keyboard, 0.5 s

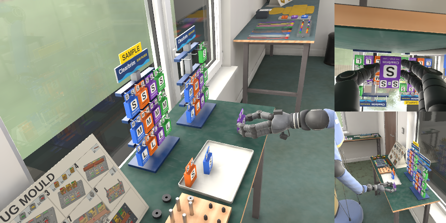R 240 636 926, -88 22 41, -42 0 -91, 49, tips 0 -36 176, 15 36 178, -15 36 178. Base. Camera 692, -6 50 86, 99 13 0

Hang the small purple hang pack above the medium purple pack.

> a35 r85 w69 k4 e3 l7 x15
